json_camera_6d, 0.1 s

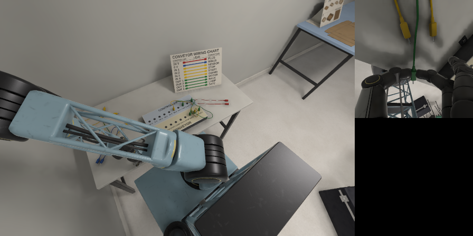R -212 234 969, 20 33 92, 41 -88 23, 6, tips 0 -16 157, 30 94 176, 0 13 158, -30 86 179. Base. Head -37 58. Camera 969, 0 -53 -85
{"arm": {"position": [-0.212, 0.234, 0.969], "rotation": [-0.889, -0.334, 0.314, 0.411, -0.883, 0.226], "gripper": 0.006, "thumb": [0.000, -0.016, 0.157], "index": [0.030, 0.094, 0.176], "middle": [0.000, 0.013, 0.158], "ring": [-0.030, 0.086, 0.179]}, "base": [0.000, 0.000, 0.000], "head": [-0.646, 1.009]}

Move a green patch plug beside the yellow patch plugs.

{"arm": {"position": [-0.209, 0.238, 0.975], "rotation": [-0.871, -0.363, 0.331, 0.446, -0.867, 0.223], "gripper": 0.000, "thumb": [0.000, -0.004, 0.150], "index": [0.030, 0.095, 0.176], "middle": [0.000, -0.007, 0.146], "ring": [-0.030, 0.095, 0.176]}, "base": [0.000, 0.000, 0.000], "head": [-0.645, 1.009]}
